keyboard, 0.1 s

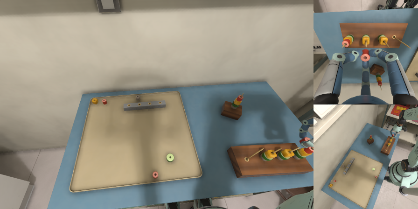R 524 462 204, 0 100 0, -89 0 45, 19, tips 0 -18 147, 15 8 146, -15 9 146. Base. Camera 1469, 0 79 62, 100 0 0

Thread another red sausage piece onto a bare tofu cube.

> a1 f6 s2 x15
